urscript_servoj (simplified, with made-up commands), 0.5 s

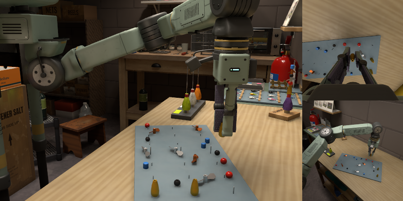R joints -3 111 87 71 71 99 110, 719 -339 111, 1 -1 -100, 1 -100 1, 14. Torso joints 603. Base. Camera 597 -918 310, -5 97 -25, 100 5 0
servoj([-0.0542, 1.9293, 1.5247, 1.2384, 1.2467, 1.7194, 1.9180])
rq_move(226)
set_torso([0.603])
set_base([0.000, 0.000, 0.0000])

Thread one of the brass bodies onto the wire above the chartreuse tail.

servoj([-0.3926, 1.9987, 1.4011, 1.4876, 1.1468, 1.7609, 1.9624])
rq_move(255)
set_torso([0.602])
set_base([0.000, 0.000, -0.0001])
